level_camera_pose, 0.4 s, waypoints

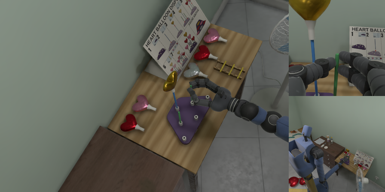R 9 1317 662, -84 10 53, 53 1 85, 3, tips 0 -13 176, 15 12 178, -15 12 178. Base. Camera 1526, -14 89 43, 99 16 0
R502829415416510553553501585003t500500500i500500500m500500500 B500500500

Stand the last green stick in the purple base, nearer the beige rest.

R502832415415510552552500585000t500510496i500492497m500492497
